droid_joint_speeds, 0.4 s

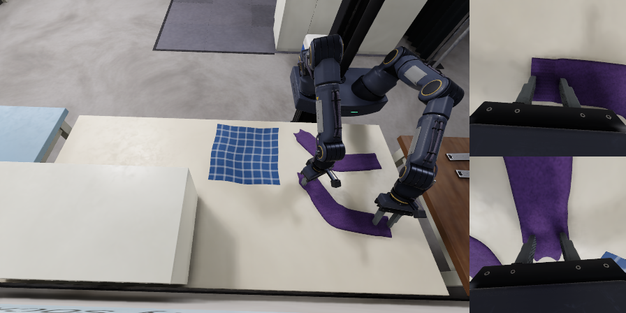R joints 0 50 -5 76 -20 54 -20, 575 -242 15, 0 0 -100, 47 -88 0, 42. L joints -15 77 4 38 -34 48 21, 744 7 18, 42 -7 -91, -15 -99 0, 42. Torso joints 465. Base. Camera 960 -562 824, -52 1 -85, -2 100 2

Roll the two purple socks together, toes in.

[0.01, 0.01, 0.00, -0.01, 0.00, -0.01, 0.00, 0.62, 0.00, 0.03, 0.00, -0.05, 0.00, 0.01, -0.01, 0.62, 0.000, 0.000, 0.000, 0.000]
